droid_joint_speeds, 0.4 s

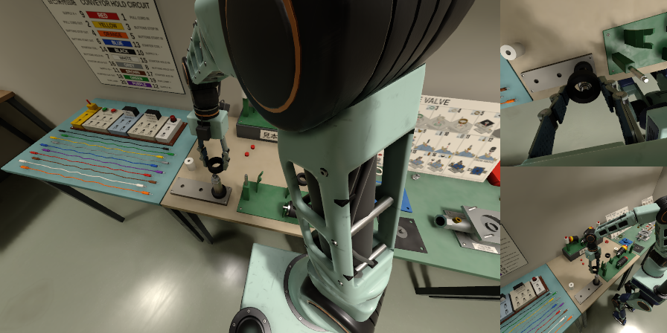R joints -62 21 -20 101 14 65 37, 315 342 199, -14 0 -99, 0 -100 0, 57. Torso joints 380. Base. Camera -7 151 657, 58 13 -80, 21 -98 0

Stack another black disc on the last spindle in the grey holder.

[-0.06, 0.00, 0.06, 0.22, 0.02, -0.23, 0.06, 0.65, 0.000, 0.000, 0.000, 0.000]
